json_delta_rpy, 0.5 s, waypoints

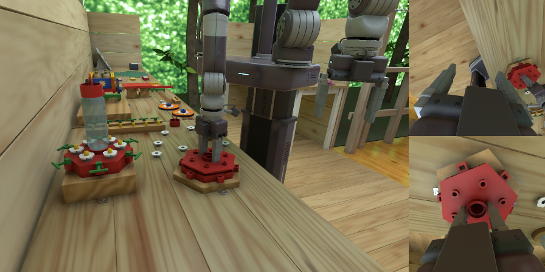R 323 100 68, 0 0 -100, -1 -100 0, 48. L 236 424 266, 1 0 -100, 57 -82 0, 94. Base. Camera 819 589 405, -64 -67 -37, -73 68 4

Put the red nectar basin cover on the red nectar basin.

{"right": {"position": {"x": -0.2, "y": -0.3, "z": -10.5}, "grip": 0.41}, "left": {"position": {"x": 0.0, "y": -0.1, "z": 0.0}}, "base": {"forward": -0.2, "left": 0.1, "turn_left": 0.0}}
